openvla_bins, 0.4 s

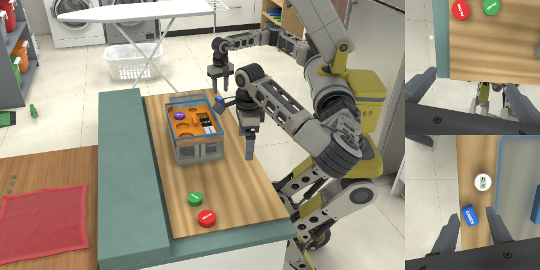R 82 -206 1680, 3 84 55, -90 26 -35, 43. L 124 24 1060, 2 83 56, -7 -56 83, 110. Base. Camera 871, -2 -83 -56

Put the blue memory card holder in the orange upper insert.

128 130 155 130 107 115 99 128 128 128 128 128 128 255 128 128 128
